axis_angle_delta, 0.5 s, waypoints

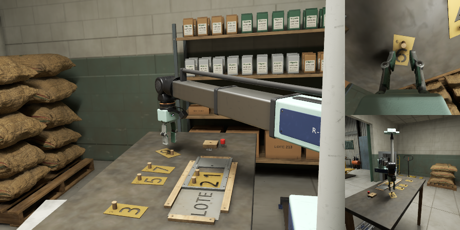R 690 638 61, 0 0 -100, -86 52 0, 34. Camera -523 276 447, 94 27 -22, 26 -96 -6

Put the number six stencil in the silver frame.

position: -0.6 -0.4 -3.9; rotation: 0.00 0.00 -1.00 1.9
